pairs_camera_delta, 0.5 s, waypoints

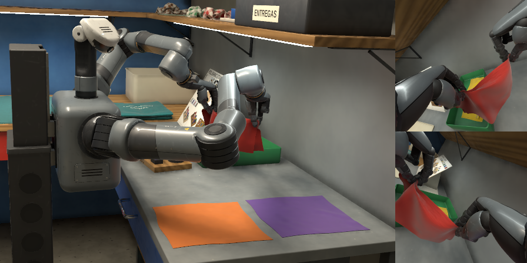R 188 -36 1640, 6 87 49, 37 -48 80, 0, tips 14 36 124, 24 49 125, 6 48 124, -14 43 56. L 43 -71 1719, 20 91 35, -69 39 -62, 0, tips 16 -48 120, 25 -62 125, 6 -62 122, -14 -43 57. Base. Camera 549, 5 -97 -24

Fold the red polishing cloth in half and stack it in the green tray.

R: position x=+16 y=-10 z=+47 rotation rx=-0.1 ry=+4.6 rz=-5.9 thumb thumb_x=+7 thumb_y=+36 thumb_z=-17 index index_x=-2 index_y=-18 index_z=-8 middle middle_x=+0 middle_y=-15 middle_z=-10 ring ring_x=+0 ring_y=+0 ring_z=+0 | L: position x=+4 y=+3 z=+28 rotation rx=-1.8 ry=-7.7 rz=-4.3 thumb thumb_x=+4 thumb_y=-20 thumb_z=-11 index index_x=-1 index_y=+17 index_z=-6 middle middle_x=+0 middle_y=+8 middle_z=-4 ring ring_x=+0 ring_y=+0 ring_z=+0 | base forward=+0 left=+0 turn_left=+0.0
